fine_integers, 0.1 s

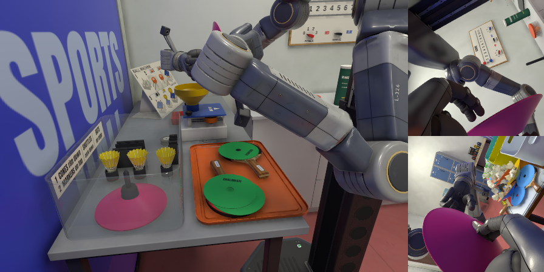R 352 -57 369, -90 39 20, 34 90 -26, 61, tips 15 10 124, 23 88 125, 6 84 125, -10 42 56, -22 42 51. L 343 82 376, 27 -95 -13, 93 29 -23, 30, tips 15 -24 124, 24 -69 125, 7 -69 125, -10 -41 62, -22 -40 56. Base. Camera 450 653 435, -7 -91 -40, -100 9 -3
35211,-5713,36891,-4605,-12878,-1201,6061,1472,1010,12437,2321,8773,12503,614,8368,12495,-1047,4219,5619,-2187,4184,5131,34284,8249,37602,9287,15901,-11185,2994,1545,-2425,12383,2397,-6888,12516,688,-6949,12533,-1021,-4082,6183,-2187,-3954,5612,0,0,0

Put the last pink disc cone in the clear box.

35208,-5716,36896,-4603,-12879,-1202,4561,1586,1860,12416,2329,8223,12529,574,8112,12477,-1069,4240,5599,-2141,4185,5119,34178,8962,37650,9286,15972,-11195,3030,1547,-2494,12348,2396,-6915,12490,686,-6969,12538,-1023,-4086,6296,-2135,-3954,5793,3,-1,0
